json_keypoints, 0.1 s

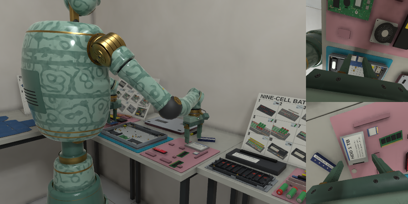R 469 -341 45, 0 -1 -100, -100 3 0, 86. L 332 145 60, -1 1 -100, 100 -1 -1, 33. Base. Camera -538 -1045 506, 70 68 -22, 70 -71 1
{"right": {"points": [469.1, -339.4, 165.4, 521.9, -342.4, 45.4, 416.3, -339.1, 45.4]}, "left": {"points": [332.4, 144.0, 180.2, 358.2, 144.4, 60.0, 305.4, 144.9, 60.3]}, "base": [0.0, 0.0, 0.000]}

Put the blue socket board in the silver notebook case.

{"right": {"points": [468.8, -339.3, 165.7, 521.6, -342.2, 45.7, 416.1, -338.9, 45.7]}, "left": {"points": [357.2, 114.0, 177.8, 367.2, 114.0, 57.8, 347.2, 114.3, 57.8]}}
